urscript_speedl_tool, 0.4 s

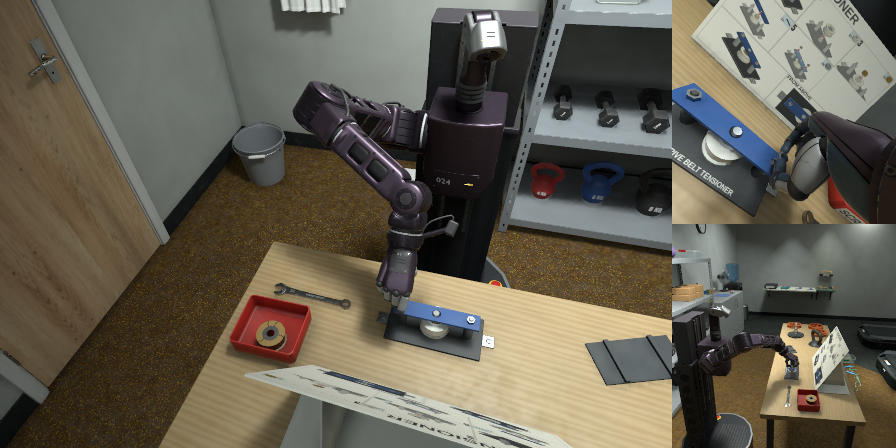R 72 703 476, -1 100 -4, -31 -4 -95, 4, tips 14 26 90, 16 48 92, 5 38 53, -8 35 47, -18 35 43. Base. Camera 771, -5 71 70, 100 8 0

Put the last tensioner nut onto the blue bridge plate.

speedl(in_tool([0.002, -0.003, 0.009, -0.05, 0.02, 0.00]), a=5)
rq_move(255)
set_thumb([0.000, 0.000, 0.000])
set_index([0.000, 0.000, 0.000])
set_middle([0.000, 0.000, 0.000])
set_ring([0.000, 0.000, 0.000])
set_little([0.000, 0.000, 0.000])
set_base([0.000, 0.000, 0.000])
